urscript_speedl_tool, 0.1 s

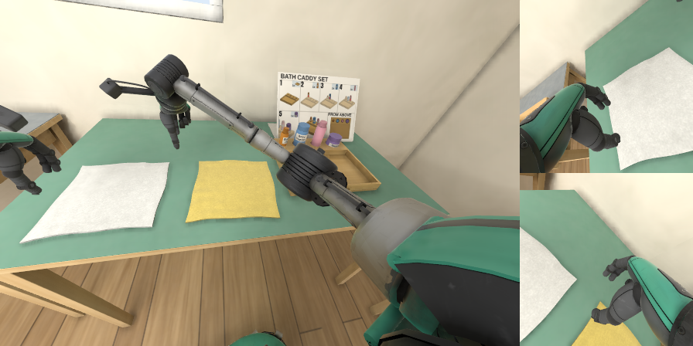R -227 294 467, -1 100 2, -41 -2 91, 64, tips 15 8 124, 24 87 126, 6 86 125, -10 40 66, -22 39 59. L -444 308 278, 0 100 0, 35 0 -94, 55, tips 15 -12 125, 24 -82 126, 7 -82 126, -10 -40 66, -21 -40 59. Base. Head -31 31. Camera 425, 7 66 75, 99 -11 0

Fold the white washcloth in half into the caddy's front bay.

speedl(in_tool([0.155, -0.122, 0.138, 0.03, -0.03, 0.22]), a=5) # right
rq_move(106) # right
set_thumb([0.000, 0.000, 0.000]) # right
set_index([0.000, 0.000, 0.000]) # right
set_middle([0.000, 0.000, 0.000]) # right
set_ring([0.000, 0.000, 0.000]) # right
set_little([0.000, 0.000, 0.000]) # right
speedl(in_tool([-0.039, -0.107, 0.111, -0.01, 0.01, 0.45]), a=5) # left
rq_move(108) # left
set_thumb([0.000, 0.000, 0.000]) # left
set_index([0.000, 0.000, 0.000]) # left
set_middle([0.000, 0.000, 0.000]) # left
set_ring([0.000, 0.000, 0.000]) # left
set_little([0.000, 0.000, 0.000]) # left
set_base([0.000, 0.000, 0.00])
set_head([0.00, 0.00])
